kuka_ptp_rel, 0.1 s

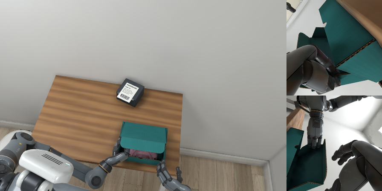R joints -38 36 13 108 -35 66 6, 392 -326 157, 94 31 -16, -23 89 40, 73, tips 17 2 123, 28 91 125, 6 91 125, -17 92 121. L joints 46 26 -99 92 -67 -76 35, 489 -85 109, 97 21 15, -19 97 -14, 0, tips 17 -39 123, 24 -52 125, 6 -54 125, -13 -55 120. Torso joints 635. Base. Camera -112 -246 1323, 58 9 -81, 25 -97 8

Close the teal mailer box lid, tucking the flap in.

R: PTP_REL {A1 0.28, A2 3.14, A3 0.22, A4 0.36, A5 0.70, A6 -0.16, A7 4.38}
R: GRIP(72.3)
